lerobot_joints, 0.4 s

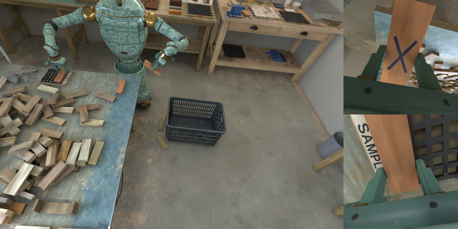R joints 55 71 -46 104 110 -108 63, 474 -426 780, 0 0 -100, -2 -100 0, 48. L joints 61 64 -32 104 144 -112 162, 488 290 919, -1 -59 -81, 100 0 -1, 46. Torso joints 202. Base. Camera 1624 370 1788, -62 6 -78, -2 100 10
{"right_j1.pos": 54.8, "right_j2.pos": 71.4, "right_j3.pos": -46.1, "right_j4.pos": 103.8, "right_j5.pos": 109.8, "right_j6.pos": -108.1, "right_j7.pos": 62.7, "right_grip.pos": 44, "left_j1.pos": 61.0, "left_j2.pos": 64.0, "left_j3.pos": -31.6, "left_j4.pos": 104.3, "left_j5.pos": 144.3, "left_j6.pos": -112.2, "left_j7.pos": 161.6, "left_grip.pos": 42, "t1.pos": 201.7, "forward.pos": 0.0, "left.pos": 0.0, "turn_left.pos": 0.0}

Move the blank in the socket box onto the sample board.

{"right_j1.pos": 54.7, "right_j2.pos": 71.3, "right_j3.pos": -46.1, "right_j4.pos": 103.8, "right_j5.pos": 109.5, "right_j6.pos": -107.9, "right_j7.pos": 62.7, "right_grip.pos": 58, "left_j1.pos": 61.1, "left_j2.pos": 64.0, "left_j3.pos": -31.6, "left_j4.pos": 104.2, "left_j5.pos": 144.4, "left_j6.pos": -112.3, "left_j7.pos": 161.7, "left_grip.pos": 33, "t1.pos": 201.6, "forward.pos": 0.0, "left.pos": 0.0, "turn_left.pos": 0.0}
